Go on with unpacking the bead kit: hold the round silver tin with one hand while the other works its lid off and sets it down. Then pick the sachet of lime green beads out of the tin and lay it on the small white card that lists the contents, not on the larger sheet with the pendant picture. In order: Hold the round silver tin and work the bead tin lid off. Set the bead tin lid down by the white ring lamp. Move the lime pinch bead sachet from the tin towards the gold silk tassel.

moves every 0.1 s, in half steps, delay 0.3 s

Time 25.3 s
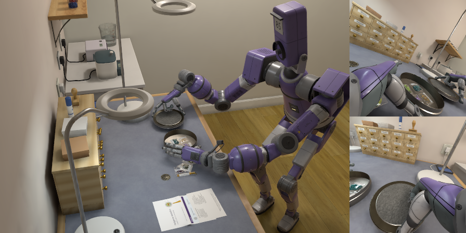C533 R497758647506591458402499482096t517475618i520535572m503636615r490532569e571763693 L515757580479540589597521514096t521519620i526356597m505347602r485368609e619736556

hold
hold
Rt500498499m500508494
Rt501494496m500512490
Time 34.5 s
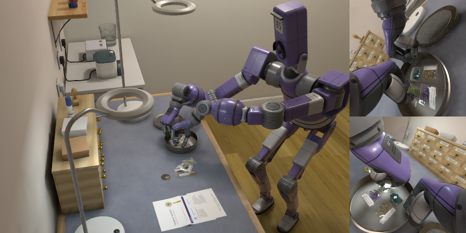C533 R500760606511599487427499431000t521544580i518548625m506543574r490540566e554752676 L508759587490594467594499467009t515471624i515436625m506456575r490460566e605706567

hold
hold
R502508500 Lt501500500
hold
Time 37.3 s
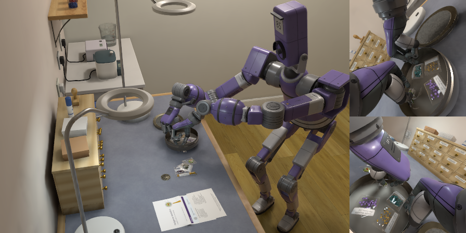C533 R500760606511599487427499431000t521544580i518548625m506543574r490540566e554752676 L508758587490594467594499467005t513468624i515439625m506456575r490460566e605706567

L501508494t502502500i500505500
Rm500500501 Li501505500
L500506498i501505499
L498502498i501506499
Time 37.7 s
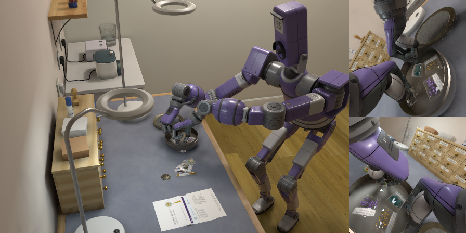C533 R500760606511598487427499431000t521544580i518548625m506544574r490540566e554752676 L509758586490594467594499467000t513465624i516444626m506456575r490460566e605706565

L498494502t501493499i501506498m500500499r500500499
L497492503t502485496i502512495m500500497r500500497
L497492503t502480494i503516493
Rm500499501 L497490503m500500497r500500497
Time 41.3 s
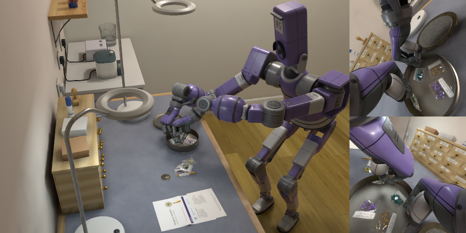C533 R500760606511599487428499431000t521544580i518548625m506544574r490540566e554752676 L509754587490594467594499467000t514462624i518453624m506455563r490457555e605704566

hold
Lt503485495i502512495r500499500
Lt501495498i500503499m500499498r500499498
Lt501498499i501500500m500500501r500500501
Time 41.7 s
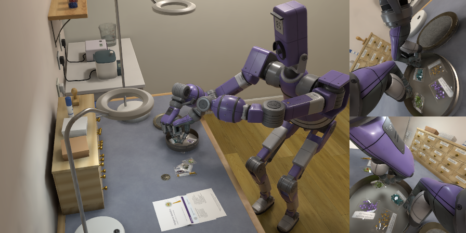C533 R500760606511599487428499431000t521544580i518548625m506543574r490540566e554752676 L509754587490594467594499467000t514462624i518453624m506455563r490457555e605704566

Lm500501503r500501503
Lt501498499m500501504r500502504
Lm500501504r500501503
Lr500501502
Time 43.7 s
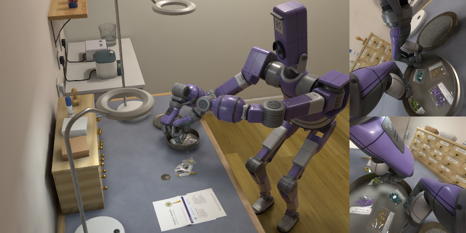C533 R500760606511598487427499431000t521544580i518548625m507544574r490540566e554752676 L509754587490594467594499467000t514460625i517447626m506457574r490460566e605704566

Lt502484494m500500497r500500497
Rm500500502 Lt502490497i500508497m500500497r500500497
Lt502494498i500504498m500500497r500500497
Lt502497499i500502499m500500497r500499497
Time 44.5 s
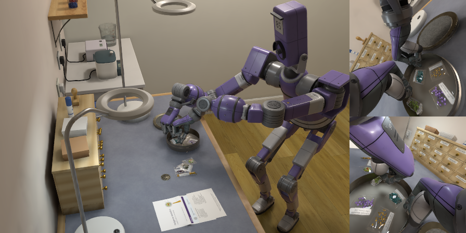C533 R500760606511598487427499431000t521544580i517546624m506544574r490540566e554752676 L509754587490594467594499467000t513461624i518451625m506456567r490460559e605704566

Lt504481493i503517492m500499498r500499498
Rm500500502 Li503518492m500500498
Lr500499498
Rm500501502 Lm500500499
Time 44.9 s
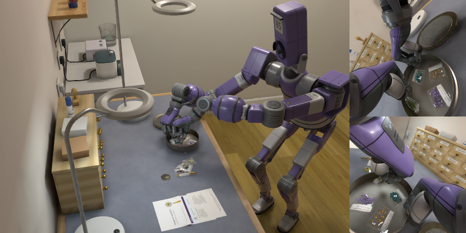C533 R500760606511598487427499431000t521544580i517548625m506543574r490540566e554752676 L509754587490594467594499467000t512459624i518451625m506456565r490458558e605704566

hold
hold
hold
hold
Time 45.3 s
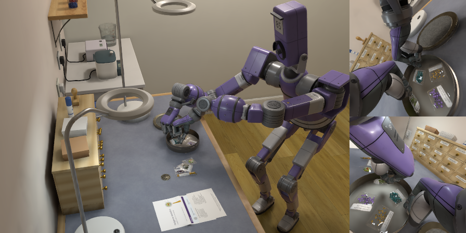C533 R500760606511598487427499431000t521545580i517548625m506543574r490540566e554752676 L509754587490594467594499467000t511460624i517452624m506455563r490457556e605704566

hold
Rm500501502
hold
Rt499499501
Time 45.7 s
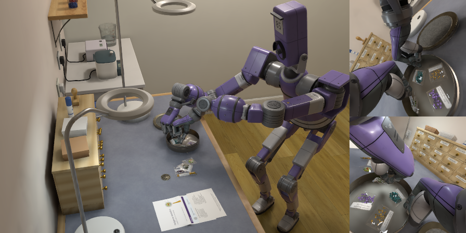C533 R500760606511598487427499431000t521545580i517548625m506543574r490540566e554752676 L509754587490594467594499467000t511460624i517452624m506455563r490457556e605704566

hold
hold
Lt503496499i501500500r500500501
Lt503499500i500497501m500501504r500501504
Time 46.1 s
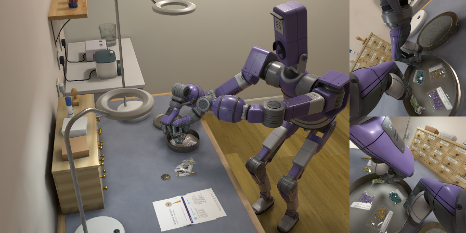C533 R500760606511598487427499431000t521545580i517548625m506543574r490540566e554752676 L509754587490594467594499467000t511460624i517452624m506455563r490457556e605704566

Lt503498499i500499500m500501506r500502506
Lt503496499i501503499r500501504
Lm500500502
Lt502496499
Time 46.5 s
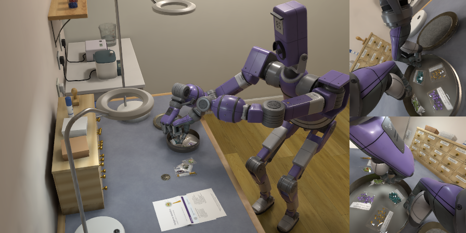C533 R500760606512598487427499431000t521544580i517548625m506543574r490540566e554752676 L509754587490594467594499467000t512460624i517449625m506456564r490457557e605704566

Lr500500499
hold
Ri499499500
hold
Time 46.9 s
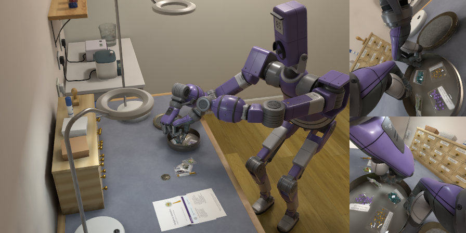C533 R500760606511598487427499431000t521544581i517548625m506543574r490540566e554752676 L509754587490594467594499467000t513459624i518449626m506456569r490459561e605704566

Lm500500499
hold
hold
Rt500500499i500502501
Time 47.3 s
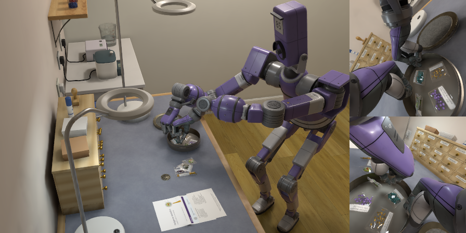C533 R500760606511598487427499431000t521544581i517547624m506544574r490540566e554752676 L509754587490594467594499467000t513459624i518449626m506456569r490459560e605704566

Rm500500501
Rt501501499
hold
Li500503499
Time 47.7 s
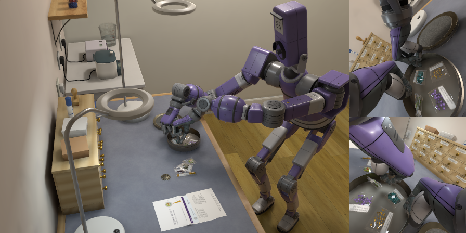C533 R500760606511598487427499431000t521544581i517546624m506544574r490540566e554752676 L509754587490594467594499467000t513459624i518449626m506456568r490459560e605704566

Ri499501500
hold
Ri499501500m500500502 Lt501497499
Rt499500500i499503501
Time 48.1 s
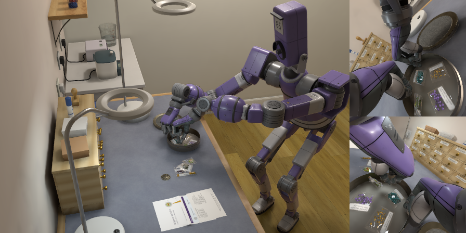C533 R500760606511598487427499431000t521544580i518547624m506544574r490540566e554752676 L509754587490594467594499467000t513459624i518449626m506456568r490459560e605704566

hold
Ri499503501
hold
Li500502499
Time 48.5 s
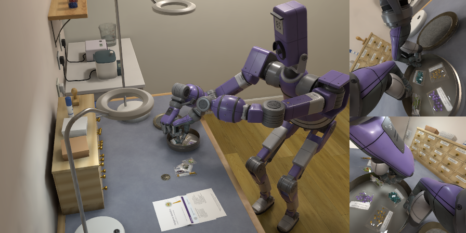C533 R500760606511598487428499431000t521545580i517547624m506544574r490540566e554752676 L509754587490594467594499467000t513460624i518449626m506456568r490459560e605704566

Rt500499501
R500508500
hold
hold
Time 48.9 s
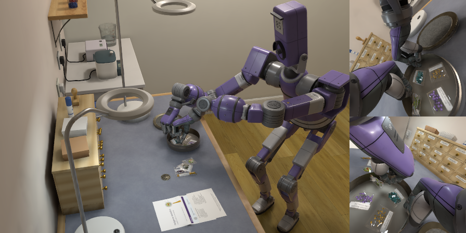C533 R500760606511598487427499431000t521545580i517548624m506544574r490540566e554752676 L509754587490594467594499467000t513459624i518449625m506456568r490459560e605704566

R500500500500500500500
hold
Ri499502500
Ri499502500 Lt502497499i501506498
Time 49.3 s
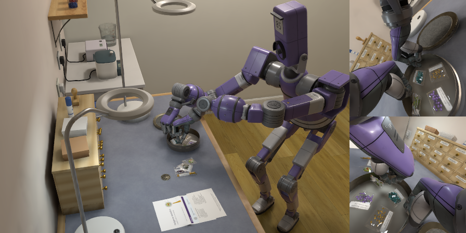C533 R500760606511599487427499431000t521544580i517548624m506544574r490540566e554752676 L509754587490594467594499467000t513459624i518449625m506456568r490459560e605704566

Ri499504501
Ri500499500m500499500 Lt502496499i500507498
Ri500497499 Lt502489496i501513495
Ri501496498 Lt503482493i502519491m500499498r500500498
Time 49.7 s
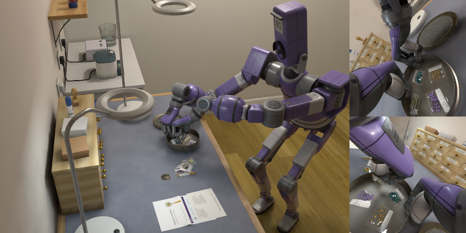C533 R500760606511599487428499431000t521544581i517549624m506544575r490540566e554752676 L509754587490594467594499467000t513460624i518449625m506456568r490459560e605704566

Rt500500499i500499500 Lm500500497r500499497
Ri500501500m500501500 Lm500500497
Ri500499500 Lt506482494m500499497r500499498
Lt505489497i501507497m500500497r500499498
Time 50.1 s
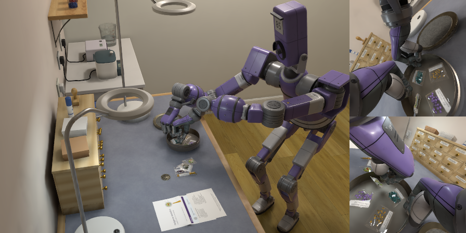C533 R500760606511599487428499431000t521544581i518546623m506543574r490540566e554752676 L508754587490594467594499467000t511459623i519453624m506456567r490458559e605704566

Ri500501501 Lt504497499i500499500m500499498r500499498
Lm500500501r500500501
Rm500500501 Lt504496499i501506498m500500504r500501503
Lt504489496i502514494
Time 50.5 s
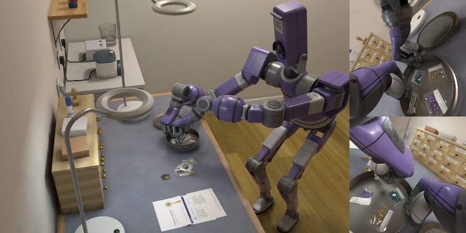C533 R500760606511599487427499431000t521544580i518546624m506543574r490540566e554752676 L508754587490594467594499467000t511458624i518451625m506456563r490457556e605704566

Rt500501500 Lt505483494i503519492m500500501r500500501
Rm500501501 Lt504483494i501517492m500500498r500500499
Li500516492r500499498
Lm500500498
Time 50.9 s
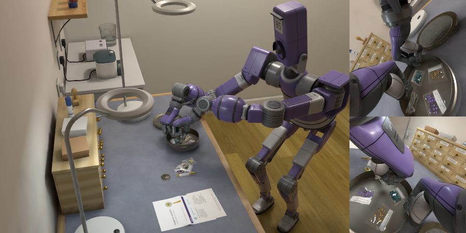C533 R500760606511599487427499431000t521544580i518548624m506543574r490540566e554752676 L508754587490594467594499467000t512458623i521453624m506455566r490458559e605704566

Lt508483494
Li503515493r500500499
R498502500
Rt500499500
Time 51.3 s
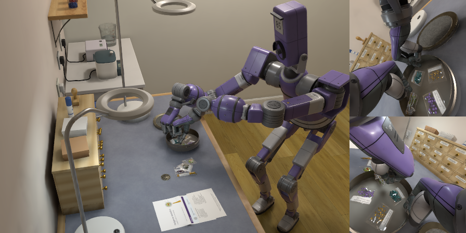C533 R500760606511599487427499431000t521545580i518548624m506544574r490540566e554752676 L508754587490594467594499467000t509458623i518454624m506455564r490457557e605704566

Rm499500501
R500502500t499499500
Rm500499501
hold
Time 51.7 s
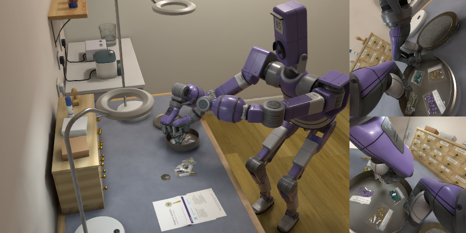C533 R500760606511599487427499431000t521544580i518547624m506544574r490540566e554752676 L508754587490594467594499467000t509457623i518454624m506455563r490457556e605704566

hold
hold
hold
hold
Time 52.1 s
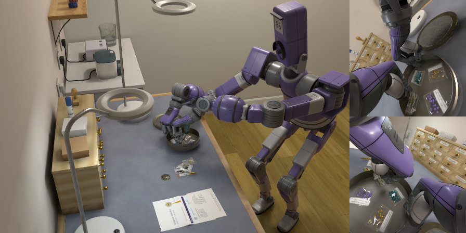C533 R500760606511599487427499431000t521544580i518547624m506543575r490540566e554752676 L508754587490594467594499467000t509457623i518454624m506455563r490457556e605704566

hold
Rt500501500
hold
Rt501501500
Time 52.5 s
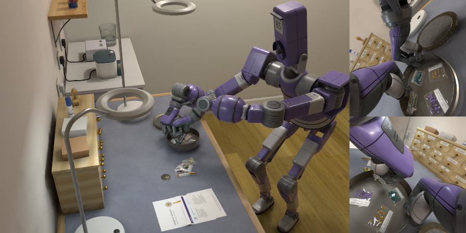C533 R500760606511599487427499431000t521544580i518547624m506543575r490540566e554752676 L508754587490594467594499467000t508457623i518454624m506455563r490457556e605704566

Rm500501500
hold
hold
Rm500500501
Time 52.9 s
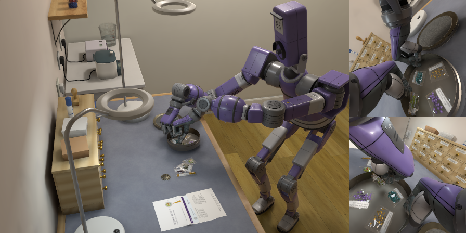C533 R500760606511599487427499431000t521544580i518547624m506543575r490540566e554752676 L508754587490594467594499467000t508457623i518454624m506455563r490457556e605704566

hold
Ri499501500
hold
hold
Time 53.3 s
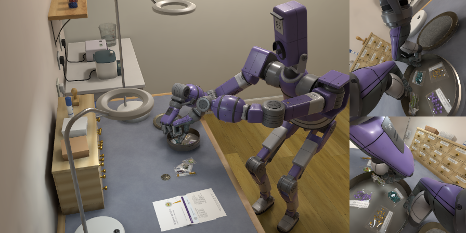C533 R500760606511599487427499431000t521545580i518547624m506544574r490540566e554752676 L508754587490594467594499467000t508457623i518454624m506455563r490457556e605704566

hold
Ri500502501
hold
hold
